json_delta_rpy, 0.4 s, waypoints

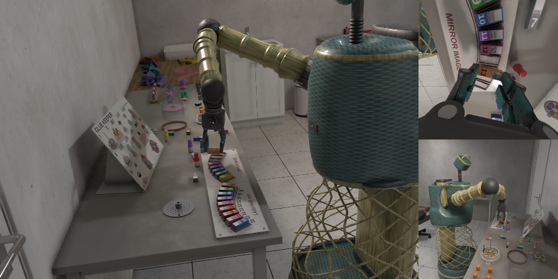R 532 -154 878, 2 -20 -98, 93 -36 9, 47. Base. Camera 790 1151 1449, -17 -91 -38, -97 22 -9

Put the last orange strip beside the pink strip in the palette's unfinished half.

{"arm": {"position": {"x": 2.3, "y": 7.3, "z": -24.1}, "rotation": {"roll": -0.7, "pitch": 1.6, "yaw": 6.9}, "grip": 0.38}, "base": {"forward": -0.1, "left": 0.0, "turn_left": 0.0}}
